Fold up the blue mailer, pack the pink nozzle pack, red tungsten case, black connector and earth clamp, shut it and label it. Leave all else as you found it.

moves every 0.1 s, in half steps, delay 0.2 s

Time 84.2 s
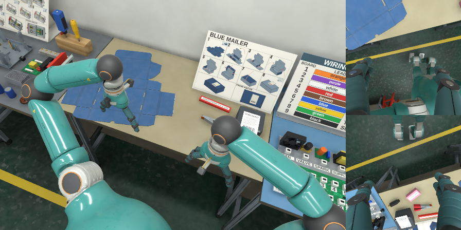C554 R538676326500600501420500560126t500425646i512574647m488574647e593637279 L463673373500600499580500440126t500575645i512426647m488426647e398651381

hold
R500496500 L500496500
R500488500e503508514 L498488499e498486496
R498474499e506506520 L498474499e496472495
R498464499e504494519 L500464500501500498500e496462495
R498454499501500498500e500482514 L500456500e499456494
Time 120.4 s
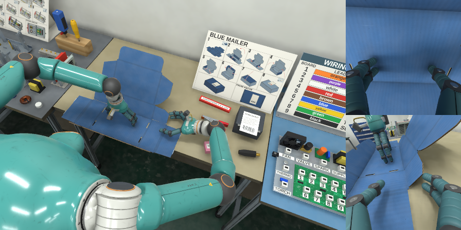C554 R502723407417540538544507589080t500451646i512548647m488548647e543677314 L454729412504599509407501537108t500562646i512436646m488438647e378651410

R436498514517506485500e507496490
R449498505524508482500
R461494498526508479500
R470496490526508479500i500499500
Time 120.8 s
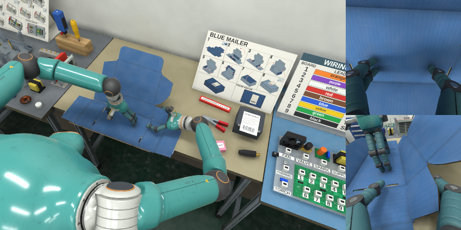C554 R488723411421543545547496588080t500451646i512549647m488548647e543677313 L454729412504599509407501537108t500562646i512436646m488438647e378651410

R479496489527508480500
R488498490523506484500i500498500
R493498493515504488500
R498504496509504494500
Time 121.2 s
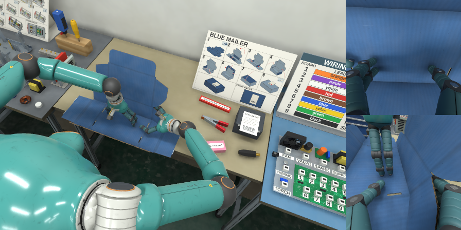C554 R482722409431544558550471582080t500451646i512549647m488548647e546675307 L454729412504599509407501537108t500562646i512436646m488438647e378651410

R498512499m500499500
R499518502
R500522500
R500520500i500501500
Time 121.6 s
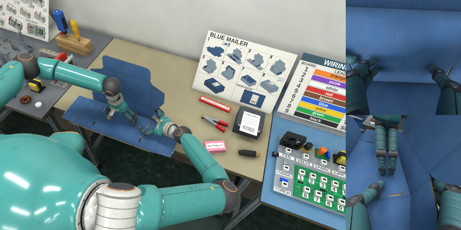C554 R482722408434543562551465578080t500451646i512548647m488549647e546676305 L454729412504599509407501537108t500562646i512436646m488438647e378651410

hold
Rt500498500
hold
L494518498t500497500i500505501m500503500
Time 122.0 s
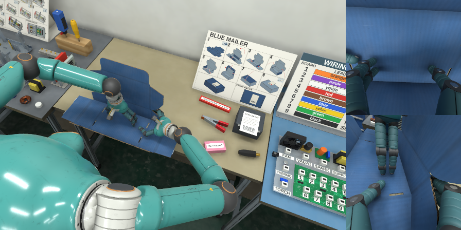C554 R482723408434543562551465579079t500452645i512548647m488548646e546677305 L454729412504599509407501537108t500562646i512436646m488438647e378651410

Rt500497500 L481498500t500487501i500512502m500510501
L465476499502498504500t500476501i500521502m500518501e473474509
Rt500497500 L449464505499498490500t500469499i500528501m500524501e429470511
L437468512492498476500t500475498i500521500m500520500e387480505
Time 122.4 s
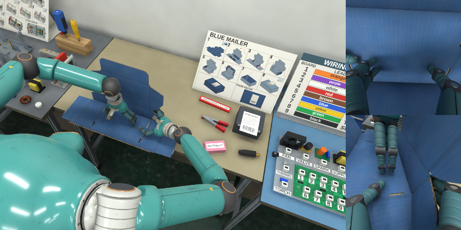C554 R482723408434543561551466579079t500452645i512548647m488548646e546677306 L450727411503599510407499536088t500551647i512445648m488447648e375649411

Rt500497500 L430478516486498470500t500517499i500496499m500497499
Rt500497501 L429480518487498468500t500517500i500497499m500499499
L429482518487498468500t500509499i500505499m500506499
Rt500497501 L438484515488498471500t500493499m500511499
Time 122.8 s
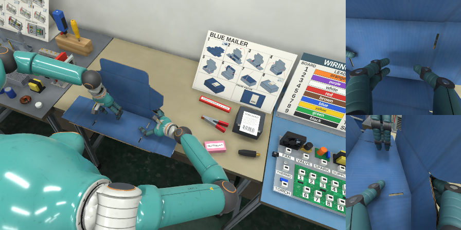C554 R482723409434543562551466579080t500452645i512548647m488548646e546677305 L438721414521598504408518535065t500541647i512459648m488459648e349646410

R498518499m500498500 L467492510t500489499i500512499m500512499
Rt500496500 L492500505498500496500t500488500i500511500m500506500
Lt500488500i500505500m500505500
Rm500499501 Lt500489500i500505500m500505500
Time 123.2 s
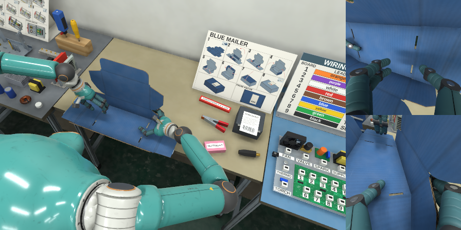C554 R482723408434543561551466579079t500452646i512548647m488548646e546677305 L428718416537593499412535532054t500540646i512468647m488469647e335645406

R499500502500500500500 L499500502500500500500t500491498i500508498m500509498
Lt500482494i500517495m500517495
R499502502 Lt500474489i500523492m500522492
Rt500502500 Lt500477491i500517494m500517494
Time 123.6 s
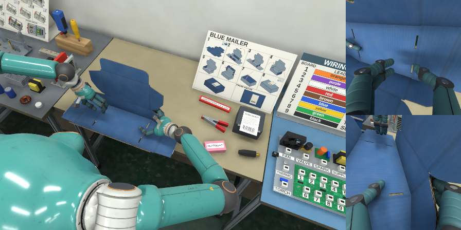C554 R482723409434543561551467579082t500449646i512548647m488547647e546676306 L428718417537593498412535532033t500527645i512476646m488476646e334645406

Rm500500499 Lt500485494i500509497m500509497
Lt500520508i500483506m500483506
R499506497m500501500 L498504499t500522509i500481507m500481507
R498516496499500497500m500501500 L494506498497500498500t500521508
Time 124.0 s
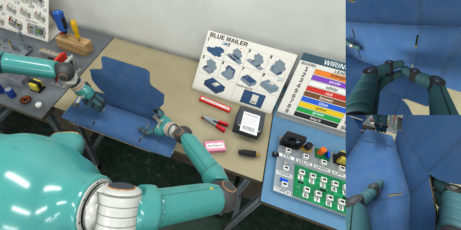C554 R482723409434543561551466579081t500450646i512548647m488547647e546677306 L428718417537593499412535532000t500503636i512494640m488494640e334645406

R496520495 L484504502494498491500i500492502m500492502
R499522494 L461498513491498480500
L444492524490496472500
Rt500497500 L444494531492492468500
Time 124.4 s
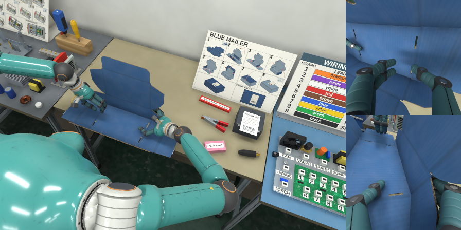C554 R482723408434543561551466579078t500453646i512548647m488548647e546677305 L426718417541591496414540530033t500526645i512475647m488475647e328645403

L454498534493488467500
Rt500496500 L456500538493486467500
Rt500495500 L460500540495484468500
Rt500494500m500499500 L467502543495486468500
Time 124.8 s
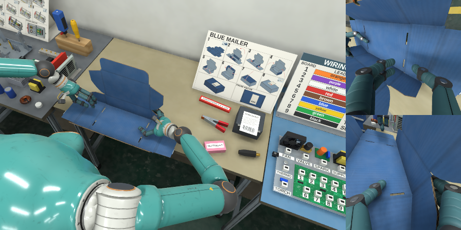C554 R481723408434543561551467579077t500454645i512548647m488548647e546677305 L415717423562579495424561521035t500526646i512475647m488475647e314647393

L478504545495486468500
Rt500493500 L493506548493486467500
L505508548495486468500
Rt500493500 L512508551495486468500
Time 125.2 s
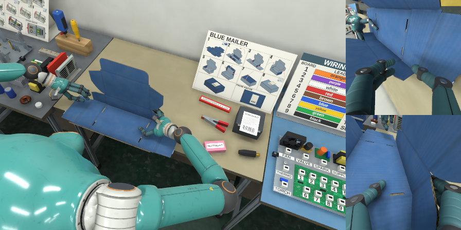C554 R482723408434543561551467579078t500453645i512548647m488548646e546677306 L408717433579562500439578511035t500526646i512475647m488475647e309656387

Rt500492500 L514508552495486468500
L515508548495484468500e527582484
Rt500492500 L522508536494486472500e532582480
Rt500491500 L545508515496490481500
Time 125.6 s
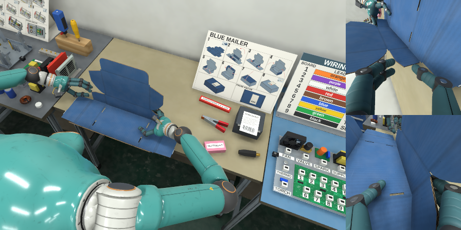C554 R482723408434543561551467579078t500453645i512548647m488548646e546677306 L411718444591541506459591501035t500526646i512475647m488475647e313672384

L556508491498496489500
L524504466500506496500
L487502446500514500500
Rt500491499 L484500437500522500500
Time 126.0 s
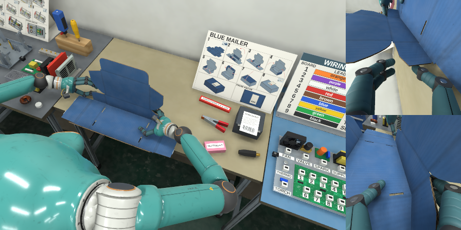C554 R482723409434543561551467579079t500452646i512548647m488548646e546677306 L419719443595529509471596497035t500526646i512475647m488475647e318681382

L500498433500528500500t500504500i500496500m500496500
L519496438500530500500t500505500e503494509
L533496445499528502500m500497500
Rt500490500 L545498456497520501500t500503500
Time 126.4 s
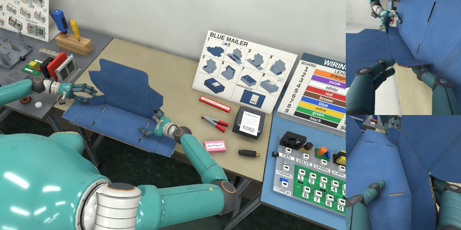C554 R482723409434543561551467579079t500452645i512548647m488548646e546677305 L418719431595529494471596502038t500528646i512473647m488473647e315680380

L553500465501510498500
Rm500499501 L556500476510504495500
L558500488519502493500e526518507
L558502502522500492500
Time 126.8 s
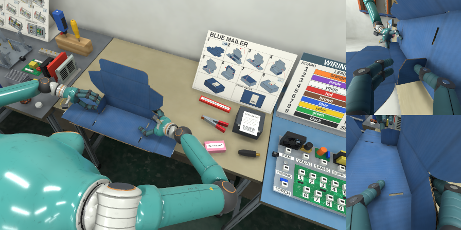C554 R482723409434543561551467579080t500452645i512548647m488548646e546677305 L428718421594529483472596507044t500532646i512471647m488471647e320683382

L554502516523500491500t500499500
Rt500490499m500499500 L548504526522500492500
L537502531519500493500t500498499
L520500520t500498499
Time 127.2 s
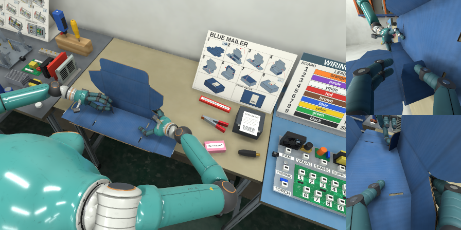C554 R482723409434543561551467579080t500451645i512548647m488548647e546677306 L441718423596525487478594524044t500532646i512471647m488471647e328688384

Rm500499499 L501500503500498500500
L483498486491498503500t500499500
Rm500500499 L466500476484500506500
Rt500490500 L456500476478500508500e459474493
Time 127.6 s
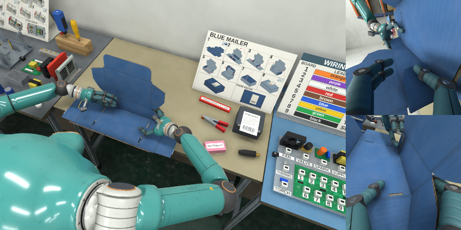C554 R482723409434543561551466579079t500451645i512548647m488547647e546677306 L443718424596525488479594527042t500530645i512471647m488471647e329688384

L452500486478500508500e462472497
Rt500489500 L449500498478500508500
L447502508480500509500t500501501
Rt500489499 L446500520488500504500
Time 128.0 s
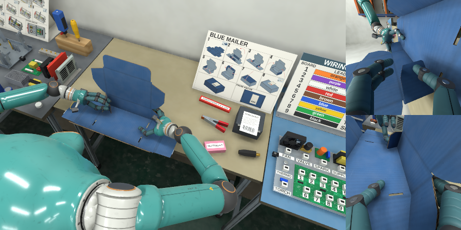C554 R482723409434543561551467579079t500451645i512548647m488547646e546677306 L433718420595528484474596513041t500529645i512471647m488471647e321683383

Rm500501501 L444496521494502501500t500504501i500496500m500496500
L427486505499508502500t500504500e465474487
L412476488500510500500t500505500i500495500m500495500e451462480
L411476471500512500500t500505500i500495500m500495500e449466469
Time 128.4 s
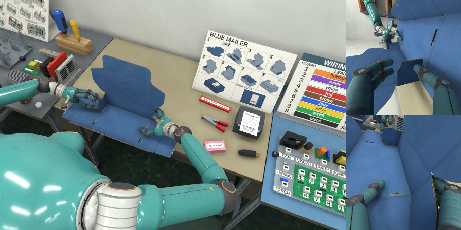C554 R482723409434543561551467579080t500451645i512548647m488549647e546677306 L418717423593530480471596506047t500532646i512468647m488469647e315679381

Rt500490499m500501500 L420482455500514500500t500505500i500495500m500495500e452484457
Rt500499500i500497500m500498500 L438494434500514500500t500506500i500494500m500493500e453488451
Rt500504500i500495500m500495500 L453506415498512499500m500495500e454484449
Rt500504500 L459508409498512499500t500506500i500494500m500494500e456478450
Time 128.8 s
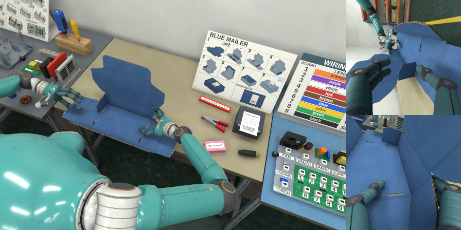C554 R482723409434543561551467579080t500451645i512548647m488549647e546677306 L402713416592530473472596508056t500537646i512464647m488464647e304674372

R501518498t500504500i500496500 L466510421500512500500e465480458
Rt500502500i500497500 L481508456
Rt500499501i500499500m500499500 L495502490
Rt500498501m500501500
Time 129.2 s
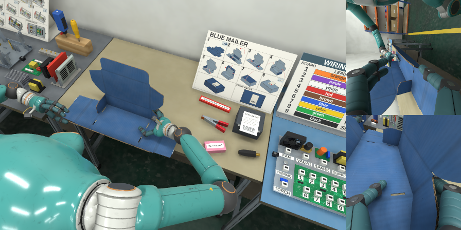C554 R481724408433543561551467579072t500456645i512545647m488545647e546677305 L393714397589530466472596511068t500543646i512458647m488458647e296669364

hold
Rt500497500i500501500m500502500
hold
L502504504
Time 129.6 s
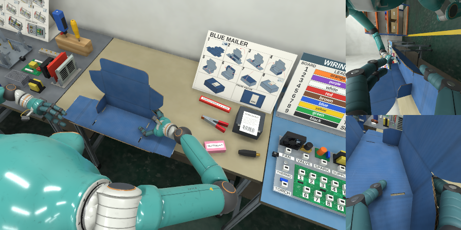C554 R481724408433543561551467580073t500455645i512545647m488546647e546677305 L393714397589529466473596511069t500544646i512457647m488458647e296670364

Rm500501500
hold
Rt500497501
hold
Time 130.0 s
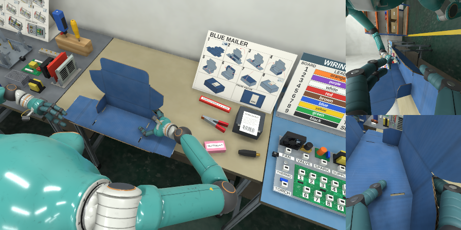C554 R481724408433543561551467579074t500455645i512546647m488547647e546677305 L393715397589529466473596511069t500544646i512457647m488458647e297670364

Lt500501500i500499500m500498500
L524506496
L559510490
L559504512i500499500
L533492548e530512538
L525482561e531502544
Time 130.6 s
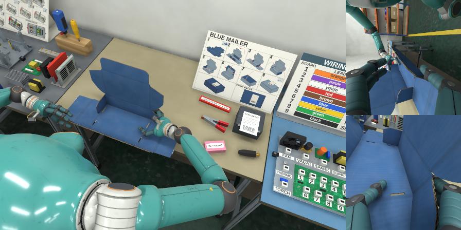C554 R481724408433543561551467580074t500455646i512546647m488547647e546677305 L402716397589529465473596511071t500545646i512457647m488456647e300674367

L537476553
L552476538
L559480524
L563486510
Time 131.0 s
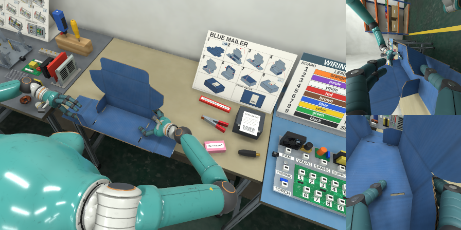C554 R481724408433543561551467580074t500455646i512546647m488547647e546677305 L410711408589529465473596510072t500545646i512456647m488456647e308676376

L563492495
L560498481e524510518
L555506471e518508512
L544512462t500499499
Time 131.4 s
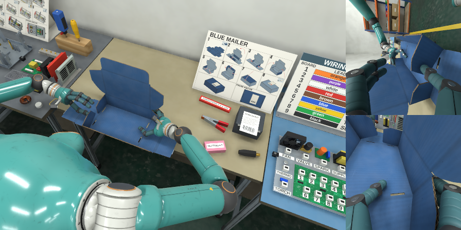C554 R481724408433543560551467580074t500455646i512546647m488547647e546677305 L423709407589529465473596511072t500546646i512456647m488456647e314678381

L532516454
L519522448
L509526449
L502520463
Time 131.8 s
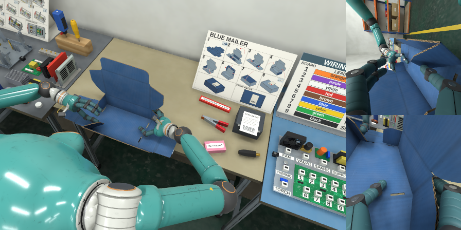C554 R481724408433543561551467580074t500455646i512546647m488547647e546677305 L431712397589529465473596511071t500544645i512456647m488456647e315681380

hold
L500494514t500501501
L499484538
L493480551
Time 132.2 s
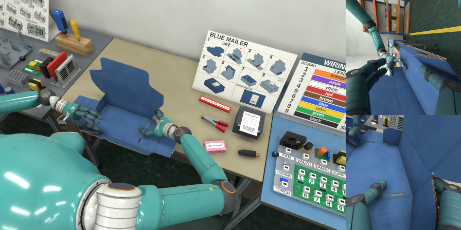C554 R481724408433543561551467580074t500455646i512546647m488547647e546677305 L431714394589529465473596511071t500544645i512456647m488456647e315682378

L484482551e504484517
L471484548e495480511
L460488543
L452494533
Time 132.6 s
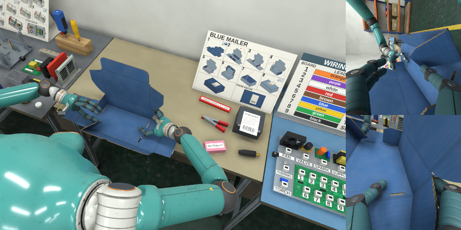C554 R481724408433543560551467580074t500455646i512546647m488547647e546677305 L426709405589529465473596511072t500545646i512456647m488456647e315679381

L447502523t500502500i500498500m500498500
L460504514491496503500t500504500i500496500m500496500
L478502508478488508500t500502500i500498500m500498500
L491502503473484509500t500506500i500494500m500494500
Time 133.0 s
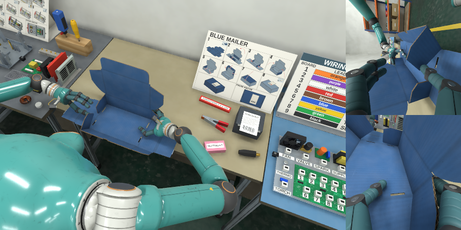C554 R481724408433543560551467580074t500455646i512546647m488547647e546677305 L417709409589529466472596508075t500547646i512455647m488455647e311677379

L495502504470482509500t500502500i500498500m500498500e486482496
L494502506470482509500t500508500i500491500m500492500
L493502507472482510500t500502500i500498500m500499500
L491506506472484510500t500509500i500491500m500491500
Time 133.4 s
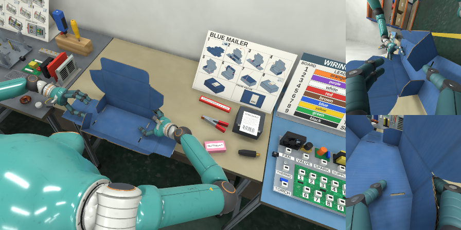C554 R481723408433543561551467580074t500455646i512546647m488547647e546677305 L415709410591529471466593484083t500551646i512450647m488450647e308673378

L493506507470484509500t500503500i500499500m500499500
L493508507470482509500t500508500i500491500m500491500
L492510509472482510500t500504500i500499500m500499500e491500492
L495510508472482510500t500508499i500491499m500491499e493502493
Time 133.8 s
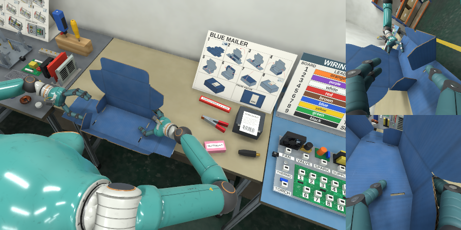C554 R481724408433543560551467580074t500455646i512546647m488547647e546677305 L413710412593530477463584459096t500558646i512444647m488445647e306671377

L496512509472482510500t500505500i500499500m500498500e494500494
L496512507472484510500t500507500i500491500m500491500e496496495
L496514507470484509500t500504500i500497500m500497500e497492498
L497516505470482509500t500505500i500492500m500492500
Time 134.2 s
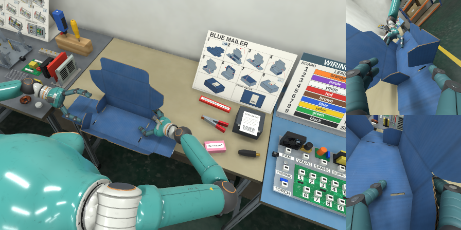C554 R481724408433543560551467580075t500455646i512546647m488547647e546677305 L412712413593532482464570438110t500565646i512438647m488438647e305671376

L498518506472482510500m500495500
L500520504472482510500t500507500i500492500m500492500
L500520504472482510500t500504499i500498499m500499499
L498522503472484510500t500507498i500493498m500493498
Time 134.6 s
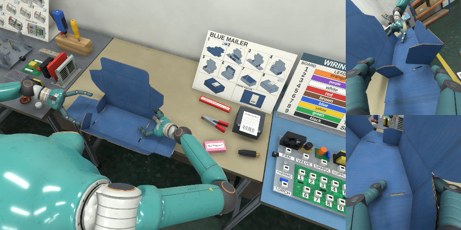C554 R481724408433543560551467580074t500455646i512546647m488547647e546677305 L412716414592536487469551420125t500571646i512429647m488429647e304669376

L498524503470484509500i500498499m500498499
L499526502470482509500t500509496i500490496m500490496e500504500
L499528502472482510500t500504498i500496498m500496498e500510496
L498530499472482510500t500505497i500493496m500493496
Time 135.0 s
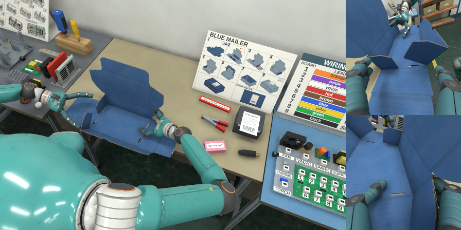C554 R481724408433543560551467580074t500455646i512546647m488547647e546677305 L411722414591540491478527406126t500580643i512422645m488423645e304668377

L497530501472482510500m500495497
L512524496478488508500t500506496i500493496m500493496
L532512495i500494496m500494496
L545504493t500506496i500494496m500494496
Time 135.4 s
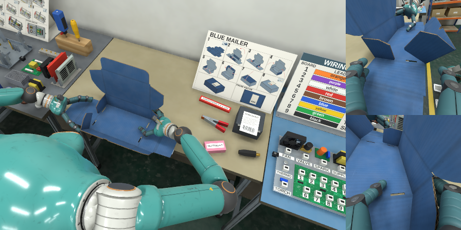C554 R481724408433543560551467580074t500455646i512546647m488547647e546677305 L412727414589544493487510401126t500584640i512417642m488417641e305669377

L548502495t500505496i500497498m500497498
L543498507499500502500t500507495i500493495m500494495
L536492521495500504500t500506495i500497498m500497498
L526486533492500505500t500508494i500491494m500491494
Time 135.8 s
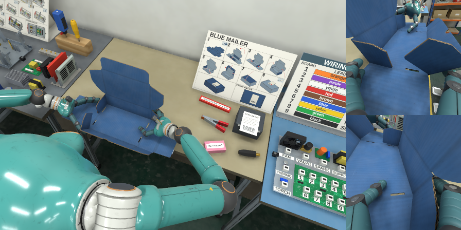C554 R481724408433543560551467580074t500455646i512546647m488547647e546677305 L422727414589545492487509401126t500593634i512410637m488411637e310671382

L522484533491500503500t500510490i500488492m500488492
L518488524492504502500t500509491
L517494511494512501500t500506493
L515500503496516502500t500505495
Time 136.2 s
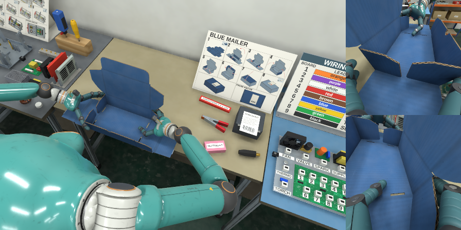C554 R481724408433543561551467580074t500455646i512546647m488547647e546677305 L426725419588546488485503401126t500602626i512400630m488401631e316670387

L514502500496516502500m500497498
L514502500496518502500
L516502498496518502500t500504495i500502501m500502501e531500522
L513502499497512501500t500501498i500511507m500513508
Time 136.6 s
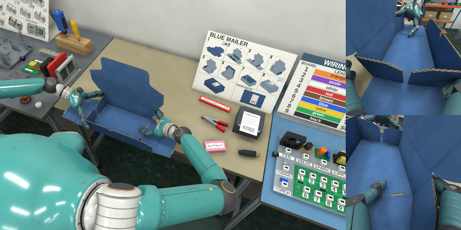C554 R481724408433543561551467580074t500455646i512546647m488547647e546677305 L429725418585547476472501404126t500602626i512398629m488398629e322672391

L506502499t500501499i500513508m500513508
L498502499499500502500i500513508m500513508
L497502498t500501499i500498498m500511507
Rt500496500 L498504496t500499501i500499499m500503503
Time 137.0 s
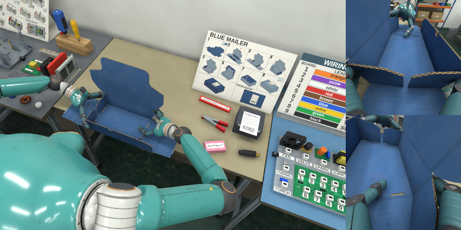C554 R481724408433543561551467580074t500455646i512546647m488547647e546677305 L430725417583547470467500406126t500602625i512409636m488412638e324672393

L498504496t500495504i500501500m500501500
Li500504503
Lt500494505i500505504m500504502
L500502500t500496503m500505502
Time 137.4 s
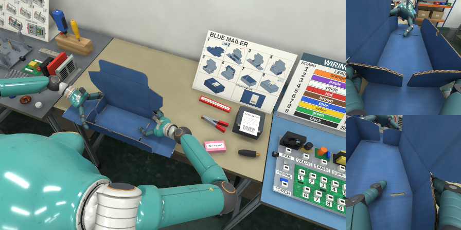C554 R481724408433543561551467580074t500455645i512546647m488547647e546677305 L429725417583547471467500406126t500600627i512408635m488413638e324671393

Li500504502m500505503
Li500505502m500506503
Lt500497502i500504502
hold
